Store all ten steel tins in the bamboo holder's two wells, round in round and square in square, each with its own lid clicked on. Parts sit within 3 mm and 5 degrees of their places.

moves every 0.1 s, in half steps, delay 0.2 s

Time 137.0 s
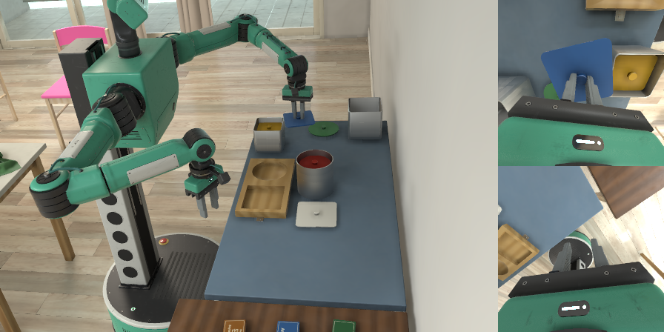C533 R455728543500600500441500419037e369678508 L525748717501600500407501537018e477679798

L443508511500520500500
L471506505500510500500
hold
L498498502
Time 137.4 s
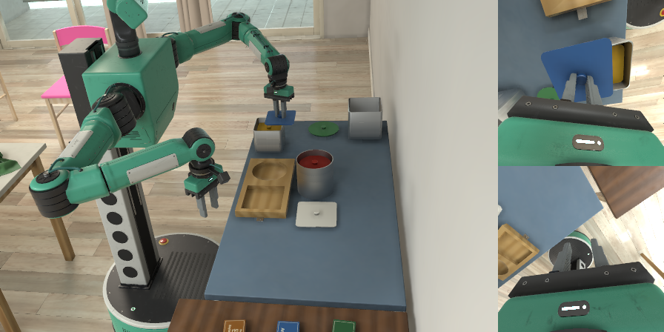C533 R455728543500600500441500419037e369678508 L510749719501600500415501553018e472680803

hold
L496498501
L488500508
L477500514500498500500e488494510
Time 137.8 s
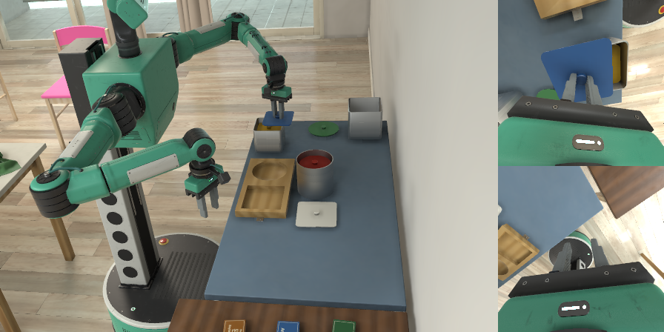C533 R455728543500600500441500419037e369678508 L510749719500600500415500553018e472680804

L462502524500496500500
L453506529500494500500
L462514524
L475520514500498502500
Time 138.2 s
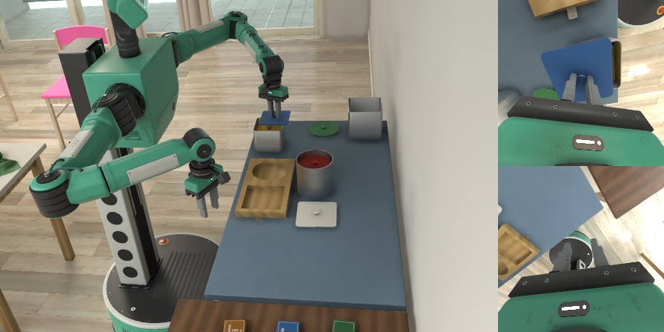C533 R455728543500600500441500419037e369678508 L504750723501600500414501551018e466680808

L489522506
L498520502
L498518500
L498516502
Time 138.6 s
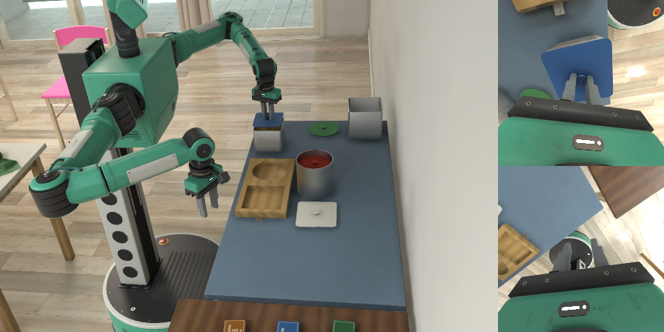C533 R455728543500600500441500419037e369678508 L500754726500600500413500550018e464682810

L498514502
L498512502
L498508500
hold
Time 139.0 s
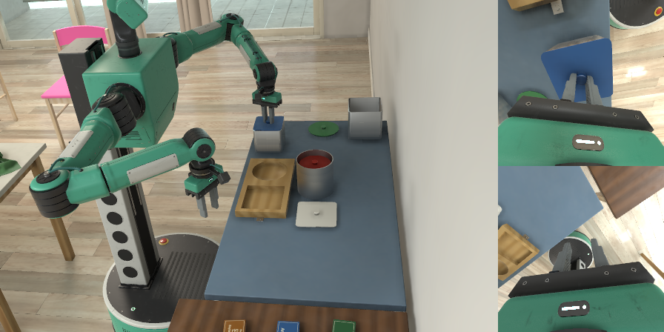C533 R455728543500600500441500419037e369678508 L499758726500600500413500550018e465683809

hold
L498516502
L498524502
L498532502
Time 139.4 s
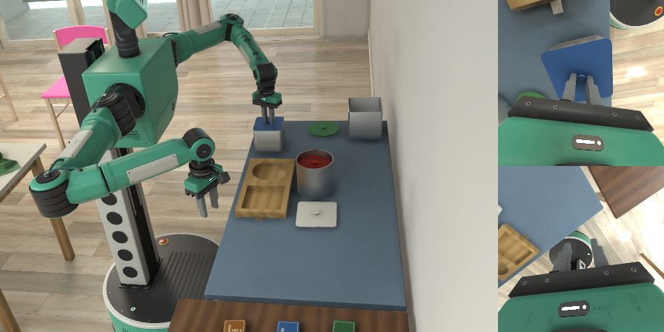C533 R455728543500600500441500419037e369678508 L499758726500600500413500550018e465683809

L498536500
hold
hold
L498516502
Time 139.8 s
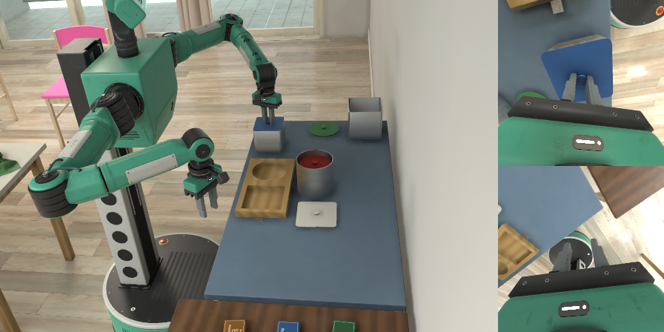C533 R455728543500600500441500419037e369678508 L500758726500600500413500550018e465683809

L502494502
L519464507500500500500e502480498
L540432515
L558416520
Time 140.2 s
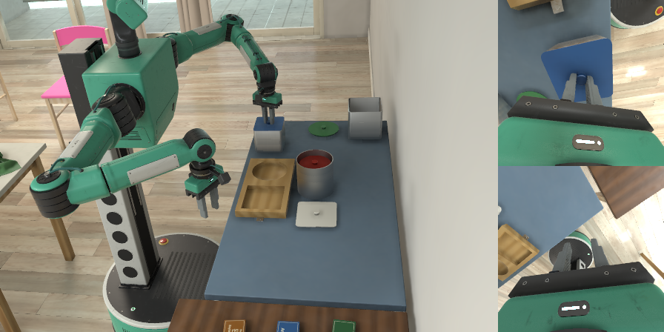C533 R456728543499600500441500419037e369678508 L502756726499600500413499550018e465682809

L571418524
L581426526
L585432528
L585436528
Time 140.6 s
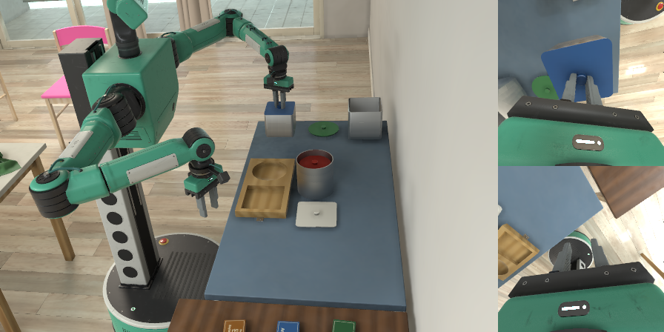C533 R455728543500600500441500419037e369678508 L517740731499600500413499550018e466676809

L587436529e526476476
L586438529e529474472
L585438526e532478469
L583440526e532482467
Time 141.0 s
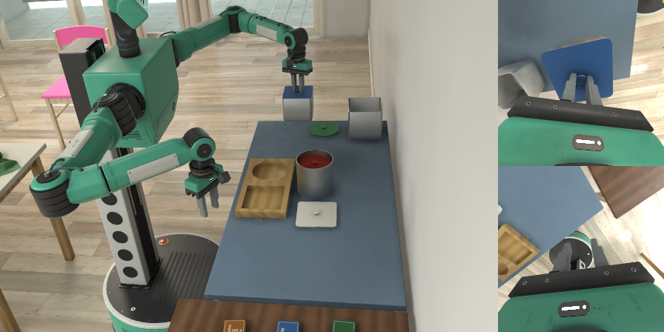C533 R455728543500600500441500419037e369678508 L536727738499600500413499550018e471672804

L579440525500502498500e532482465
L563452523e528484468
L542466515e520486475
L519480507
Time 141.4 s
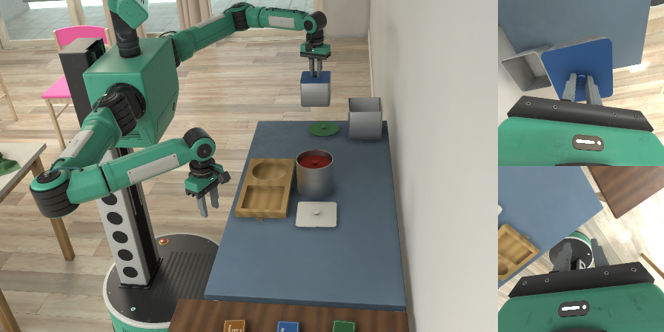C533 R455728543500600500441500419037e369678508 L553716743499600500414500551018e477668797

hold
hold
hold
hold
hold
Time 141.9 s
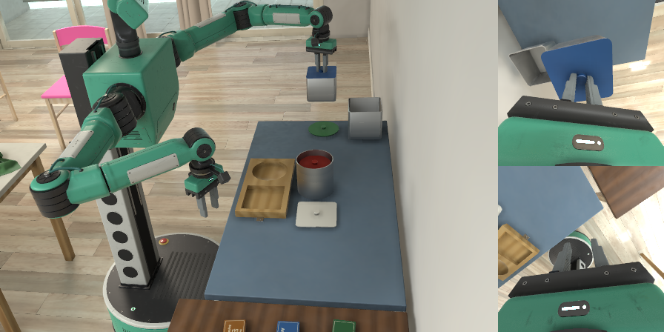C533 R455728543500600500441500419037e368678508 L556715744500600500414500551018e478667796

L496494499
hold
L496494499
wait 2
B501500500
B508500500
B520500500
B534500500
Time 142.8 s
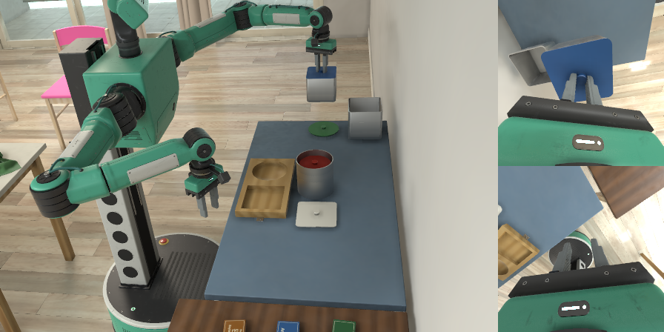C533 R455728543500600500441500419037e370678508 L556714744500600500414500551018e479667796

B543501500
B547501500
B545501499
B538500499
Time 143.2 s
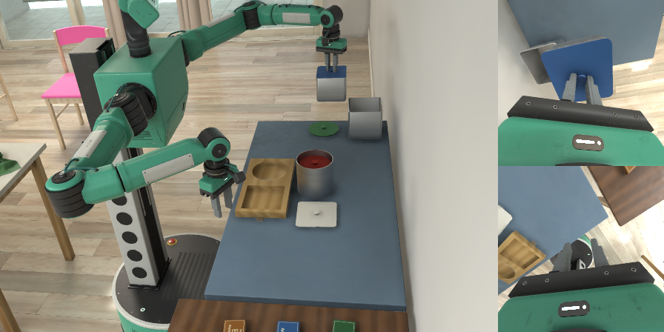C533 R471728541500600500441500419037e387678506 L572715741500600500414500551018e497667793

B526500500
B513500500
hold
hold
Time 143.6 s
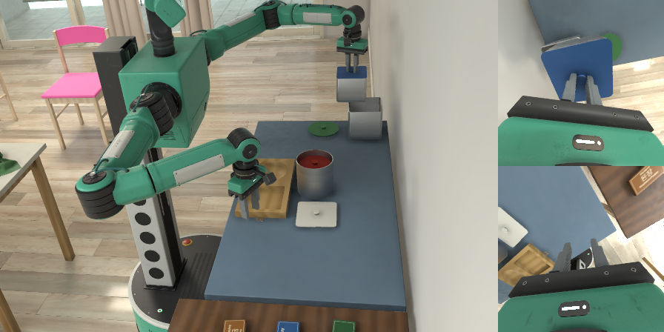C533 R486728539499600500441500419037e398678504 L586715739500600500414500551018e508667792

hold
hold
hold
hold
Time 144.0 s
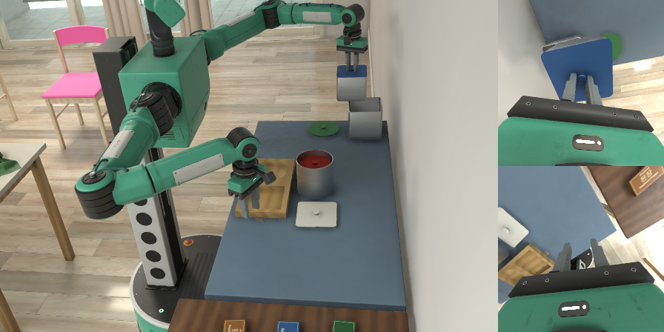C533 R484727539500600500441500419037e398678504 L585714739500600500414500551018e508667791

hold
hold
hold
hold
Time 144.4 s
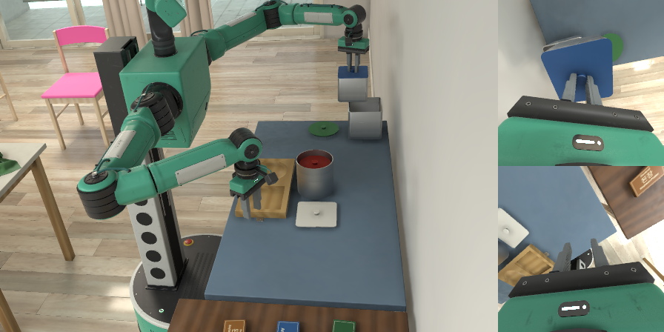C533 R485728539500600500441500419037e398678504 L586715739500600500414500551018e509667791

L500502500
L500508500
L500510500
L500508500
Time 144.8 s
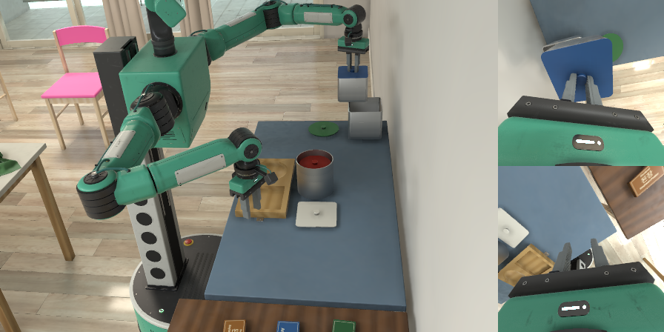C533 R485728539500600500441500419037e398678504 L586716739500600500414500551018e509668791

L500502500
hold
hold
hold
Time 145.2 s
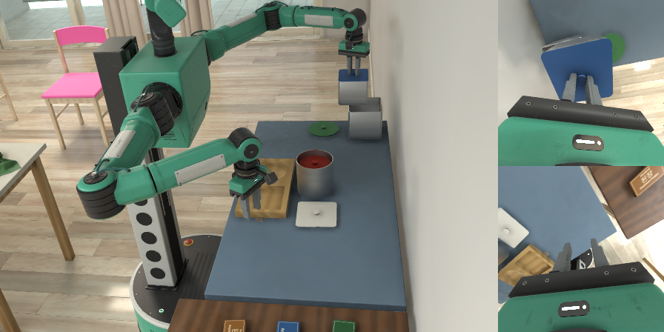C533 R485728539500600500441500419037e398678504 L587718739500600500414500551018e509669791

hold
hold
L498492502
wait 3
L508494499
L524496502500498500500
L540502503
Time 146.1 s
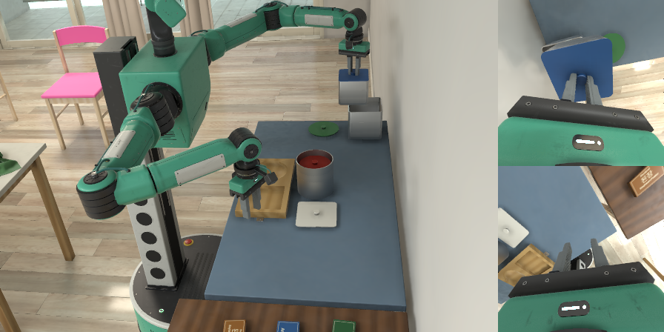C533 R485728539500600500441500419037e398678504 L587718739500600500414500551018e510669790

L548508504500498498500
L540514503500498498500
L524518502
L508524501
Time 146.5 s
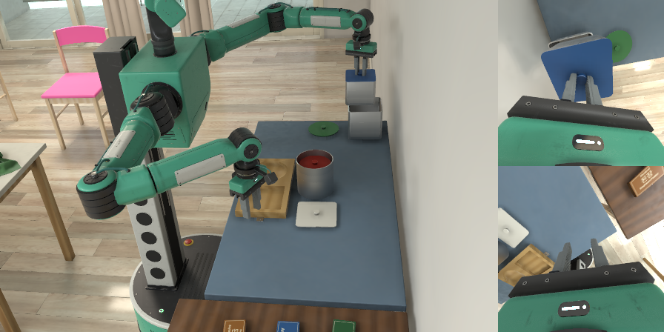C533 R485728539500600500441500419037e398678504 L596721740500600500413500550018e514670784

L500530500e505508493
L498534502
L498534502
L496536499
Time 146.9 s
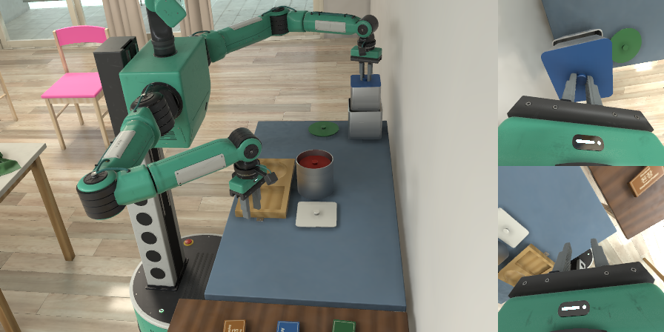C533 R485728539500600500441500419037e398678504 L598728740500600500413500549018e515672783

L496540499
L496552499
L498564500
L498570500e506530489
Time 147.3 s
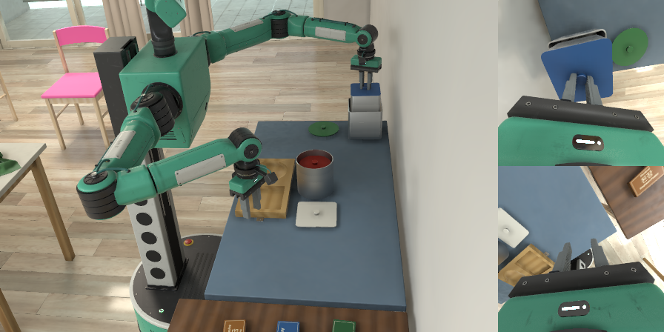C533 R485728539500600500441500419037e398678504 L598738740501600500413500549018e516677783

Re506498499 L498566502e506526489
L496550501e506522491
L496530501e506518491
L498506500e503508492
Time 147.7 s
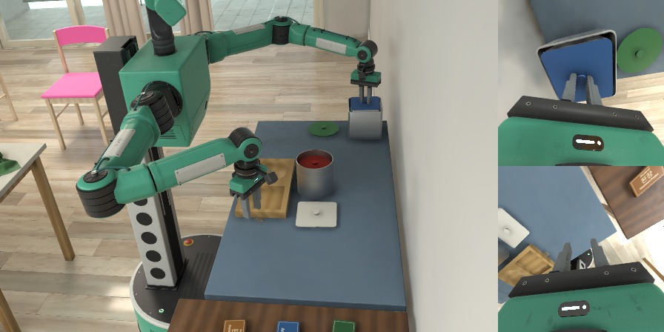C533 R485728539500600500441500419037e398679504 L599754740501600500413500549018e516684782

L498498500498498500500e503500494
L496496499
hold
hold
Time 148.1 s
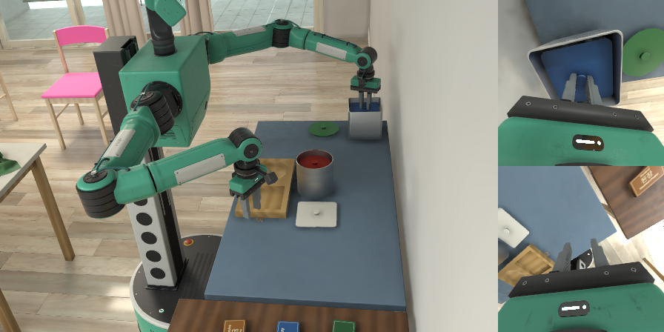C533 R485728539500600500441500419037e398678504 L599757740500600500413500549018e517684781

L498500502500500500519
hold
hold
hold
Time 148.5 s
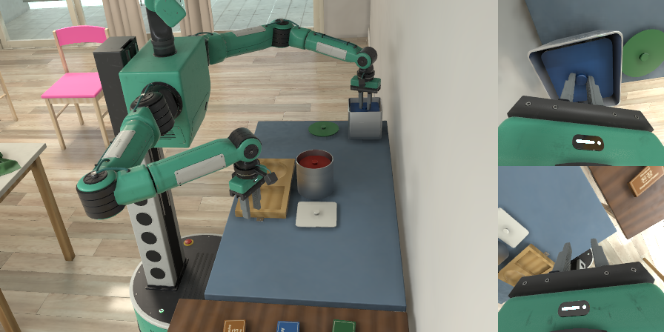C533 R485728539500600500441500419037e398678504 L598757740500600500413500549037e517684781

L498496500
L498480500
L496462501
L481450507
L460448512
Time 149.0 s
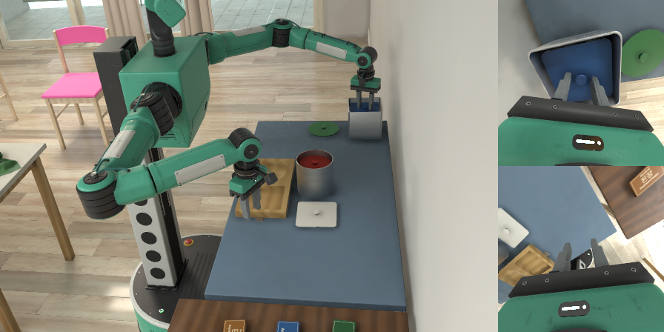C533 R485728539500600500441500419037e398678504 L598755740500600500413500549037e516683782

L432464519
L411482526e444484568
L400496528
L398504528
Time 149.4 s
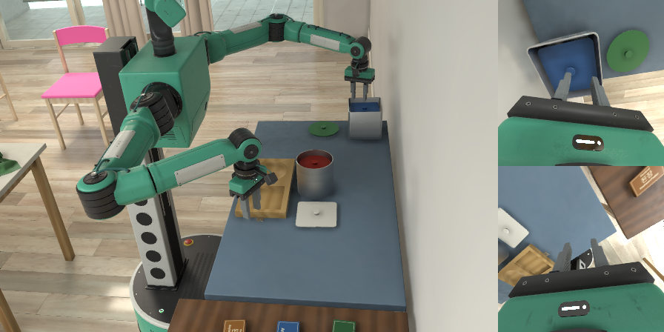C533 R485728539500600500441500419037e398678504 L588746742500600500413500549037e507679794

L400518526
L407534525
L426556520
L447578514e475518516
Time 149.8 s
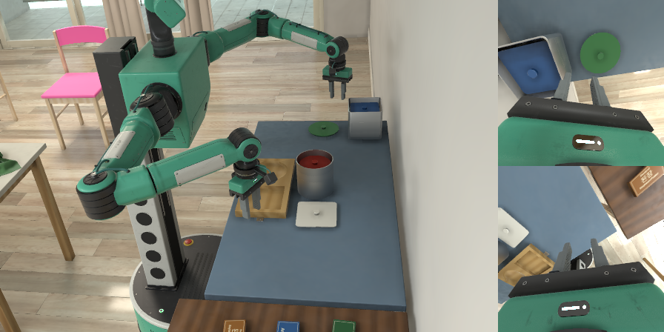C533 R485728539500600500441500419037e398678504 L567748748501600500413500549037e493680807

L473592506e495516503
L489592502
L498570502
L498546500
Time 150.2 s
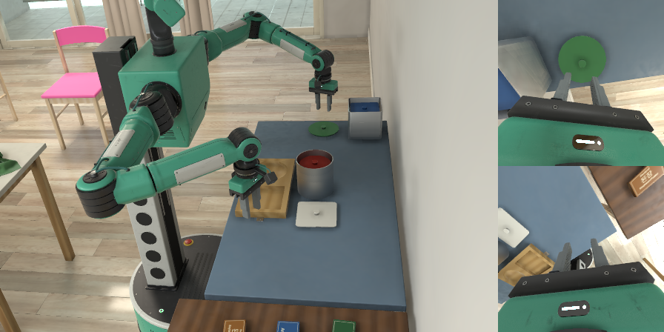C533 R485728539500600500441500419037e399679504 L557766751500600500413500549037e490684808

L496524499
hold
hold
hold
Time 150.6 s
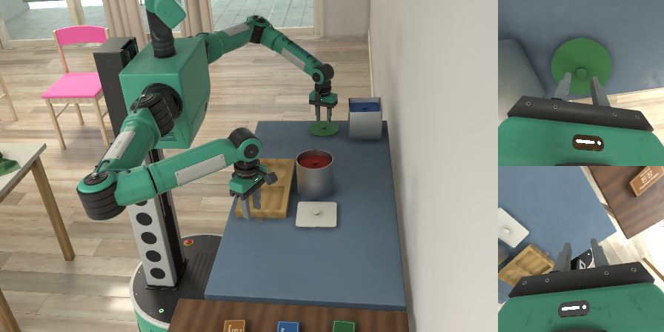C533 R485728539500600500441500419037e399679504 L557775751500600500413500549037e491687807

hold
L500498502
hold
hold
L500500500
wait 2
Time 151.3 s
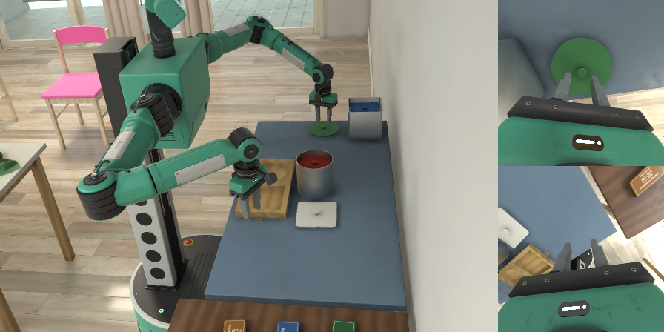C533 R485728539500600500441500419037e399679504 L557775751500600500413500549037e491687807

L496518501498500500500
L496536501
L498536502
L498526502
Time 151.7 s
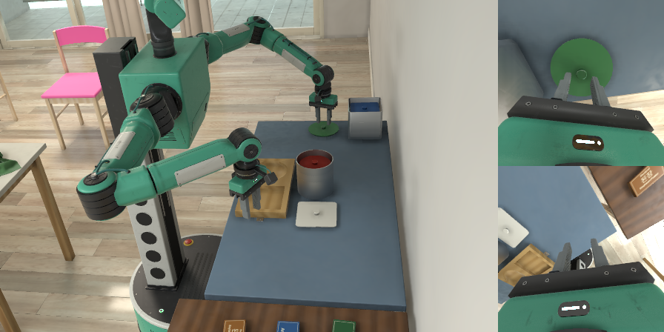C533 R485728539500600500441500419037e399679504 L557779751500600500413500549037e492688807

L498512500
hold
L498502500
hold
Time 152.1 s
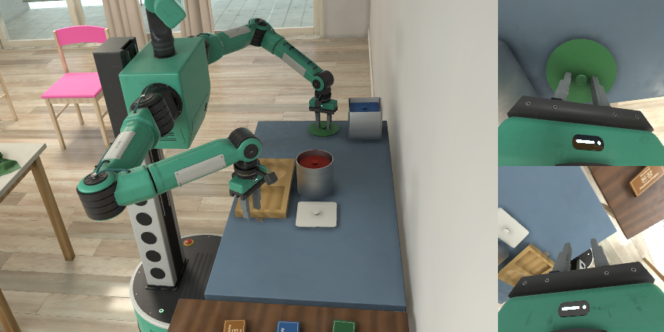C533 R485728539500600500441500419037e399679504 L557783751500600500413500549037e492689806

L498502500500500500463
hold
hold
hold
L498498500
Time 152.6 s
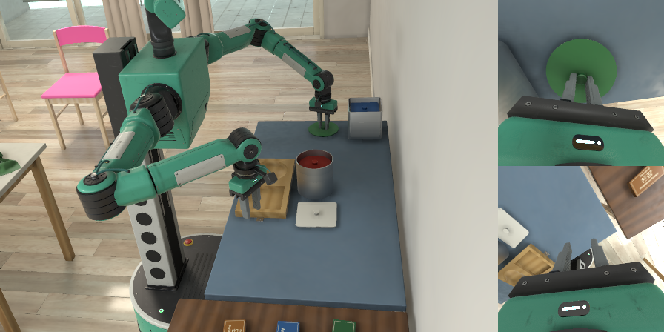C533 R485728539500600500441500419037e399679504 L557783751500600500413500549018e493690806

L495482493
L493460483
L485442457
L476434433e518482487
L473438419e528480480
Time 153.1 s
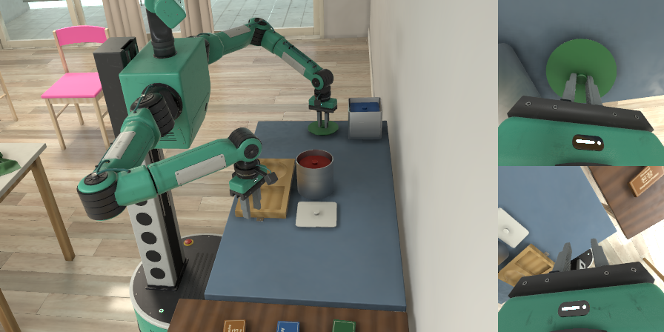C533 R485728539500600500441500419037e399679504 L556777748500600500413500549018e492688806

L474442413
L472450410
L470452408
L469456408
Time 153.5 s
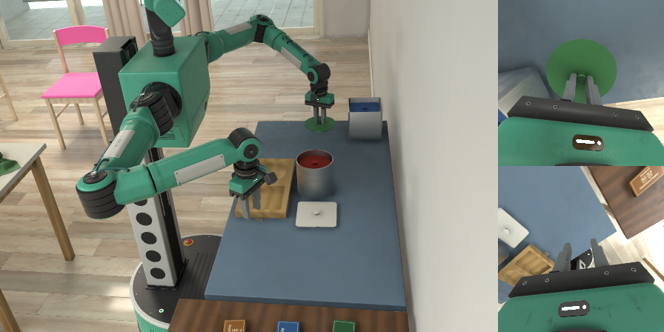C533 R485728539500600500441500419037e399678504 L551764730500600500413500549018e499685801

L469456406e551486450
L469458406
L469460406
L469462406
